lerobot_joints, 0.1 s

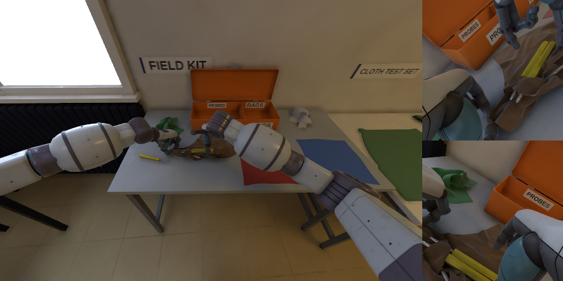R joints 72 27 -61 101 30 -77 56, 742 25 867, -4 10 -99, 99 13 -2, 51, tips 21 9 153, 22 107 155, 8 54 93. L joints 82 53 -79 100 55 -45 26, 745 208 824, 0 0 -100, -88 48 0, 2, tips 24 -41 133, 27 -71 135, 9 -56 79. Torso joints 482. Base. Head 0 45. Camera 196 0 1448, 71 0 -71, 0 -100 0
{"right_j1.pos": 71.6, "right_j2.pos": 26.8, "right_j3.pos": -61.0, "right_j4.pos": 101.5, "right_j5.pos": 29.8, "right_j6.pos": -77.1, "right_j7.pos": 55.9, "right_grip.pos": 43, "right_thumb_x.pos": 21.4, "right_thumb_y.pos": 8.8, "right_thumb_z.pos": 153.3, "right_index_x.pos": 21.6, "right_index_y.pos": 106.6, "right_index_z.pos": 154.8, "right_middle_x.pos": 8.4, "right_middle_y.pos": 54.1, "right_middle_z.pos": 92.6, "left_j1.pos": 82.2, "left_j2.pos": 53.4, "left_j3.pos": -78.7, "left_j4.pos": 100.2, "left_j5.pos": 54.7, "left_j6.pos": -45.3, "left_j7.pos": 25.6, "left_grip.pos": 2, "left_thumb_x.pos": 24.0, "left_thumb_y.pos": -40.9, "left_thumb_z.pos": 132.8, "left_index_x.pos": 27.2, "left_index_y.pos": -71.1, "left_index_z.pos": 135.1, "left_middle_x.pos": 8.8, "left_middle_y.pos": -55.9, "left_middle_z.pos": 78.7, "t1.pos": 482.0, "forward.pos": 0.0, "left.pos": 0.0, "turn_left.pos": 0.0, "pan.pos": 0.1, "tilt.pos": 45.1}

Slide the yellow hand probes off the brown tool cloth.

{"right_j1.pos": 71.4, "right_j2.pos": 26.2, "right_j3.pos": -61.2, "right_j4.pos": 100.9, "right_j5.pos": 29.2, "right_j6.pos": -76.8, "right_j7.pos": 56.0, "right_grip.pos": 38, "right_thumb_x.pos": 21.4, "right_thumb_y.pos": 13.4, "right_thumb_z.pos": 151.3, "right_index_x.pos": 21.6, "right_index_y.pos": 101.6, "right_index_z.pos": 150.8, "right_middle_x.pos": 8.3, "right_middle_y.pos": 54.0, "right_middle_z.pos": 93.4, "left_j1.pos": 82.2, "left_j2.pos": 53.4, "left_j3.pos": -78.8, "left_j4.pos": 100.2, "left_j5.pos": 54.7, "left_j6.pos": -45.2, "left_j7.pos": 25.5, "left_grip.pos": 0, "left_thumb_x.pos": 24.4, "left_thumb_y.pos": -44.4, "left_thumb_z.pos": 131.5, "left_index_x.pos": 27.9, "left_index_y.pos": -67.3, "left_index_z.pos": 133.4, "left_middle_x.pos": 8.8, "left_middle_y.pos": -56.1, "left_middle_z.pos": 78.4, "t1.pos": 481.9, "forward.pos": -0.1, "left.pos": 0.0, "turn_left.pos": 0.0, "pan.pos": 0.1, "tilt.pos": 45.0}
